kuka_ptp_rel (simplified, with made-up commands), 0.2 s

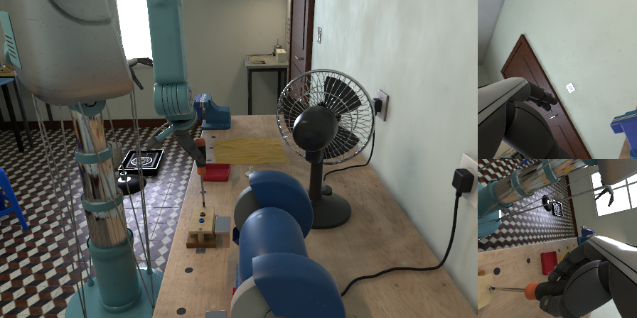R joints -18 100 -78 88 -138 -58 143, 102 -544 197, 46 -9 -88, 18 98 -1, 22, tips 15 28 124, 21 64 125, 4 66 125. L joints -33 23 4 109 7 9 27, 365 306 223, 71 -22 -67, -70 -10 -71, 96, tips 15 12 123, 21 -106 124, 4 -106 125. Torso joints 596. Base. Camera -335 -1312 577, 54 74 -41, 80 -60 -2

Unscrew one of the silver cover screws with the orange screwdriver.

R: PTP_REL {A1 -0.08, A2 1.37, A3 -0.38, A4 1.27, A5 0.49, A6 -0.33, A7 -0.35}
R: GRIP(7.1)
L: PTP_REL {A1 0.01, A2 0.07, A3 0.01, A4 -0.08, A5 0.05, A6 0.07, A7 0.06}
